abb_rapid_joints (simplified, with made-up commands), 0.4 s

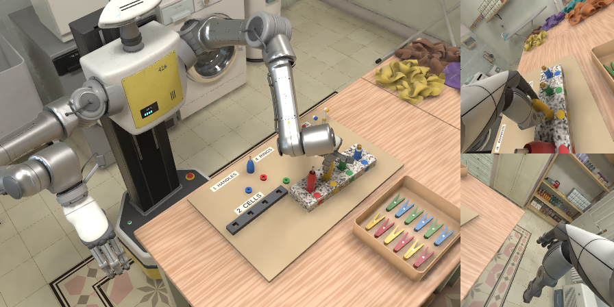R joints 47 96 -19 101 -95 82 -148, 553 -455 249, 0 0 -100, 98 -17 0, 104, tips 9 -10 133, 25 112 135, 7 113 135, -11 113 131. L joints 118 26 -131 71 126 -90 153, 709 188 110, -1 0 -100, 31 -95 0, 10, tips 16 -32 134, 17 -70 135, 7 -47 76, -11 -44 68. Torso joints 620. Base. Camera 1128 -572 1076, -51 45 -73, 70 71 -6
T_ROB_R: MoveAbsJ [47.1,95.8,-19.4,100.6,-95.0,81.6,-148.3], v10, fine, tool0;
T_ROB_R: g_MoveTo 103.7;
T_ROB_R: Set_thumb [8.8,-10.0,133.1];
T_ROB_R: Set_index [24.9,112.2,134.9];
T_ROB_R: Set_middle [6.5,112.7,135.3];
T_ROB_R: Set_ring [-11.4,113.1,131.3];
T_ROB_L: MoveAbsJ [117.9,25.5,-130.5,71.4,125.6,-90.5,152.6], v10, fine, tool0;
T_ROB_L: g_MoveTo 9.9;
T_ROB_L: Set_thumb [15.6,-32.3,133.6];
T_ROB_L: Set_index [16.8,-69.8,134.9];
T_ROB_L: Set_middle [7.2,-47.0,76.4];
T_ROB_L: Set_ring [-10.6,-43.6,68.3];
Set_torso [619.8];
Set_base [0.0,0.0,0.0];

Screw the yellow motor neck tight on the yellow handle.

T_ROB_R: MoveAbsJ [47.3,95.6,-19.4,100.5,-95.2,81.8,-148.3], v10, fine, tool0;
T_ROB_L: MoveAbsJ [119.9,42.0,-125.6,101.9,88.5,-70.6,131.4], v400, fine, tool0;
T_ROB_L: g_MoveTo 0.0;
T_ROB_L: Set_thumb [16.6,-45.3,130.6];
T_ROB_L: Set_index [18.4,-57.8,131.5];
T_ROB_L: Set_middle [7.3,-47.0,72.2];
T_ROB_L: Set_ring [-10.6,-44.6,63.2];
Set_base [-0.1,0.1,0.0];
